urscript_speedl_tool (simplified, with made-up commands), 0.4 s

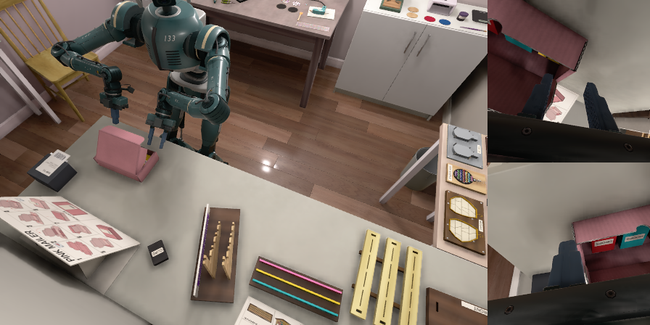R -572 874 810, -18 90 -40, 92 0 -40, 0. L -375 889 691, -29 65 -70, 96 21 -21, 41. Base. Camera 976, 0 83 56, 100 -1 0

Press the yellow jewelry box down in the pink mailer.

right: speedl(in_tool([0.000, 0.000, 0.000, 0.00, 0.00, 0.00]), a=5)
right: rq_move(255)
left: speedl(in_tool([-0.001, 0.011, 0.077, 0.04, -0.17, -0.34]), a=5)
left: rq_move(159)
set_base([0.000, 0.000, 0.000])
